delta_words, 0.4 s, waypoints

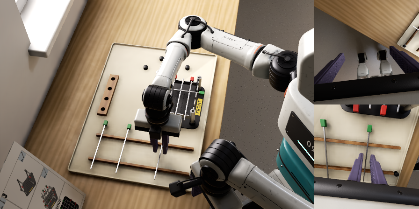R -37 1215 735, 1 100 1, 97 -1 -23, 20. L 86 997 420, 0 100 0, -44 0 90, 128. Camera 1260, -3 80 60, 100 4 0

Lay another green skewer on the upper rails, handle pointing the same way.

R left 2 down 26 near 4 tipnear 1 ccw 2 tipleft 1 L right 1
